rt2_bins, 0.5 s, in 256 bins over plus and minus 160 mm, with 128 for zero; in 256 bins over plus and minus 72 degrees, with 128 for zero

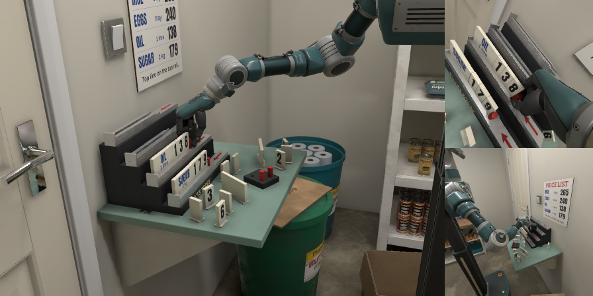R 562 -84 902, 9 5 -99, 91 40 10, 2, tips 16 35 124, 16 59 126, 7 45 63, -10 43 56, -22 42 51. Base. Camera 128 951 1331, 29 -88 -37, -95 -30 -4

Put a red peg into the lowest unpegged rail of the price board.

0 129 129 129 129 127 128 226 129 120 128 128 136 128 128 126 130 128 128 131 129 126 130 128 128 128
